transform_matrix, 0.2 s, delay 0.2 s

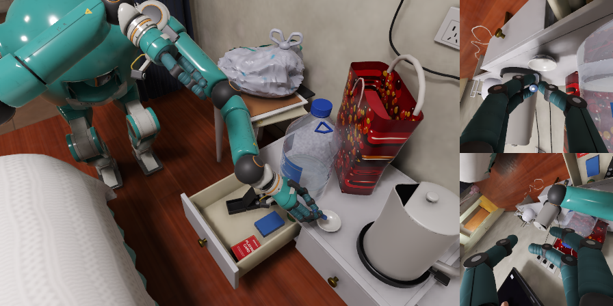R 620 174 758, 75 37 -55, -66 49 -57, 34, tips 0 -39 145, 12 29 147, -12 -6 136. L 828 379 415, 48 61 -63, -80 59 -4, 2, tips 0 10 145, 12 -9 147, -12 -10 147. Camera 1076 -22 1086, -60 34 -72, 51 86 -2
right matrix: -0.057 -0.660 0.749 0.620 -0.786 0.492 0.375 0.174 -0.616 -0.567 -0.546 0.758; gripper: 0.034; thumb: 0.000 -0.039 0.145; index: 0.012 0.029 0.147; middle: -0.012 -0.006 0.136
left matrix: -0.346 -0.804 0.483 0.828 -0.525 0.593 0.610 0.379 -0.777 -0.043 -0.627 0.415; gripper: 0.002; thumb: 0.000 0.010 0.145; index: 0.012 -0.009 0.147; middle: -0.012 -0.010 0.147

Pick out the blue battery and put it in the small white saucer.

right matrix: -0.056 -0.660 0.749 0.620 -0.786 0.492 0.375 0.174 -0.616 -0.567 -0.546 0.758; middle: -0.012 -0.006 0.137
left matrix: -0.119 -0.879 0.462 0.833 -0.689 0.408 0.599 0.395 -0.715 -0.247 -0.654 0.406; gripper: 0.000; thumb: 0.000 0.003 0.143; index: 0.012 -0.003 0.145; middle: -0.012 -0.003 0.144
